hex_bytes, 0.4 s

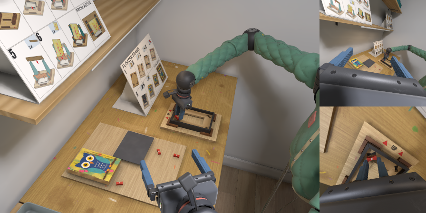R 190 949 1207, -1 100 0, -48 0 88, 25. L 72 501 470, -30 7 95, 95 -6 31, 110. Base. Camera 1008, 6 60 80, 100 -10 0

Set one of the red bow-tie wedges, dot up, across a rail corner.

83480387380E7F2812FFF7FE7FB803800800800000800800800
